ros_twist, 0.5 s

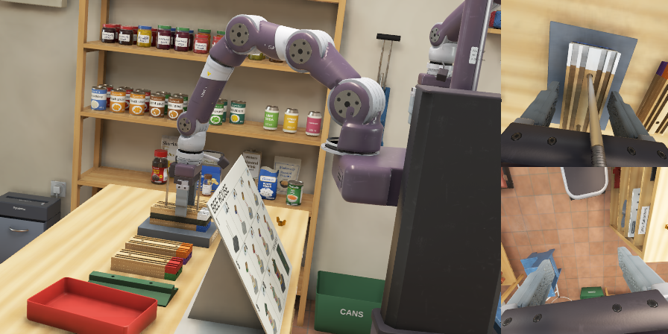R 345 -59 357, 0 0 -100, 0 100 0, 94. L 269 562 78, 0 1 -100, -99 16 0, 72. Base. Camera -1407 432 611, 97 -2 -24, 1 -99 10

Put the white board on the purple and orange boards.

right_twist: {linear: {x: 0.000, y: 0.000, z: 0.000}, angular: {x: 0.00, y: 0.00, z: 0.00}}
right_gripper: {position: 0.094}
left_twist: {linear: {x: -0.001, y: -0.001, z: 0.004}, angular: {x: 0.01, y: 0.02, z: 0.00}}
left_gripper: {position: 0.046}
cmd_vel: {linear: {x: 0.000, y: 0.000}, angular: {z: 0.000}}
